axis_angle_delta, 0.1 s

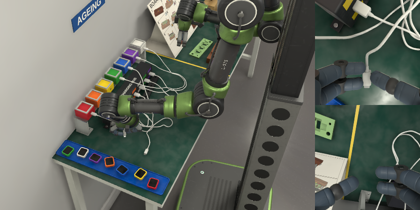R 337 -290 157, 8 1 -100, -15 99 0, 22, tips 0 -20 130, 12 19 131, -12 19 131. L 448 209 52, 23 -22 -95, -94 -32 -15, 7, tips 0 12 129, 12 -11 130, -12 -12 130. Base. Camera 36 1174 1292, 19 -67 -72, -96 -27 0

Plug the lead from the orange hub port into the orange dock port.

right position: 0.0 0.0 0.0; gripper: 2.2; thumb: 0.0 0.0 0.0; index: 0.0 0.0 0.0; middle: 0.0 0.0 0.0
left position: 0.1 0.1 0.4; rotation: 0.60 -0.53 -0.60 1.8; gripper: 0.0; thumb: 0.0 -0.2 -0.1; index: 0.0 0.2 -0.1; middle: 0.0 0.3 -0.1
base: 0.0 0.0 0.0
